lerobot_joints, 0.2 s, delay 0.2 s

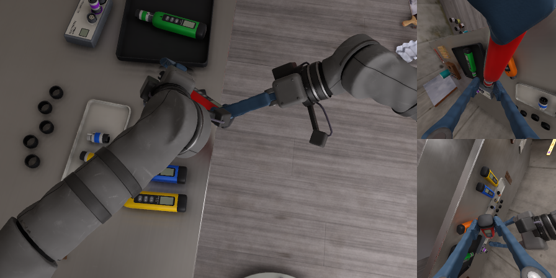R joints 52 34 -51 101 102 -67 58, 581 3 134, 23 80 -55, -26 60 75, 34. L joints 86 31 -93 98 -158 77 -81, 702 84 126, 70 -10 -70, -45 71 -55, 34. Camera 326 142 798, 31 -13 -94, -37 -93 1
{"right_j1.pos": 52.1, "right_j2.pos": 34.3, "right_j3.pos": -50.5, "right_j4.pos": 101.2, "right_j5.pos": 102.1, "right_j6.pos": -67.0, "right_j7.pos": 57.8, "right_grip.pos": 27, "left_j1.pos": 85.9, "left_j2.pos": 30.8, "left_j3.pos": -93.1, "left_j4.pos": 97.7, "left_j5.pos": -158.2, "left_j6.pos": 77.0, "left_j7.pos": -80.7, "left_grip.pos": 28}

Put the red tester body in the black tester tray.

{"right_j1.pos": 52.3, "right_j2.pos": 34.8, "right_j3.pos": -50.7, "right_j4.pos": 101.2, "right_j5.pos": 102.5, "right_j6.pos": -67.9, "right_j7.pos": 56.1, "right_grip.pos": 20, "left_j1.pos": 87.4, "left_j2.pos": 32.1, "left_j3.pos": -93.1, "left_j4.pos": 97.2, "left_j5.pos": -155.9, "left_j6.pos": 77.6, "left_j7.pos": -82.9, "left_grip.pos": 28}
